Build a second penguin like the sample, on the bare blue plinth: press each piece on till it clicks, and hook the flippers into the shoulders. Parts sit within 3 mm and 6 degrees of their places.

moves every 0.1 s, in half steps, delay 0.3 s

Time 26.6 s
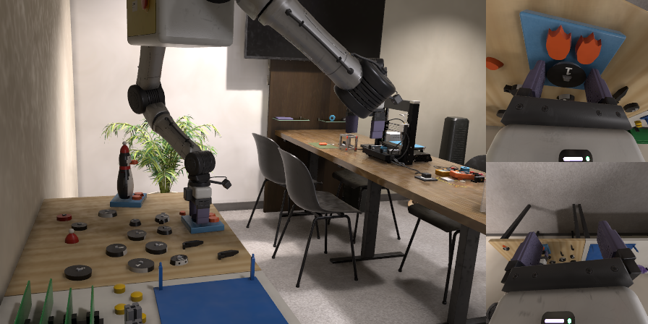C512 R588549579500600500546500411094e565511501 L467622595500600500538500408068e416532641

L387488426500492500500
L385506425500492500500
L387522426500492500500
L390530430500492500500
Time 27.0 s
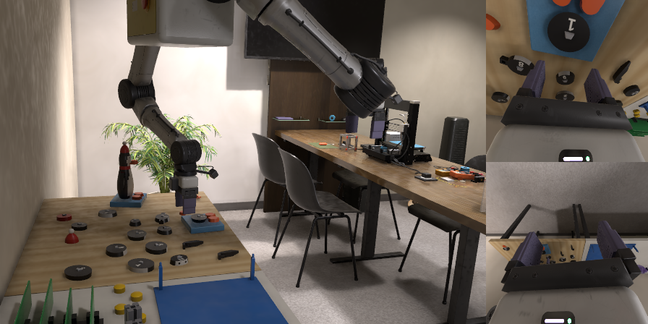C512 R588549579500600500546500411094e565511501 L451614585500600500543500410070e405528640

L405532438500494500500
L428526452500494500500
L462516476
L485506492
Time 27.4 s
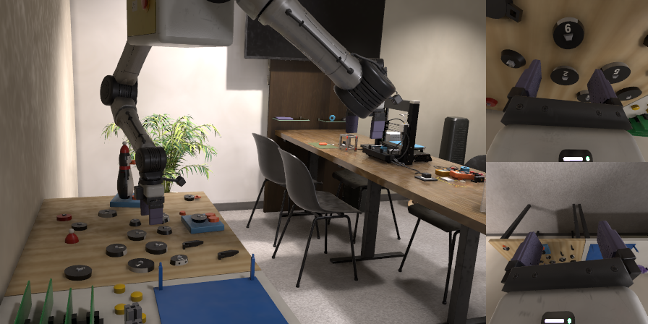C512 R588549579500600500546500411094e565511501 L429619571500600500547500412080e394528629

hold
hold
L502516501
L503532503
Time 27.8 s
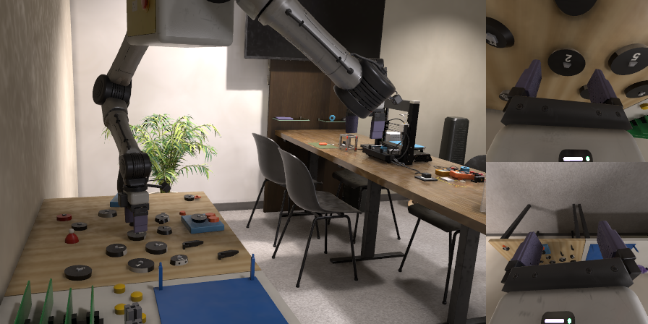C512 R588549579500600500546500411094e565511501 L424621568500600500549500413080e392528626

L503536503
L502528501500502500500
L500520500
L500512500500500500460
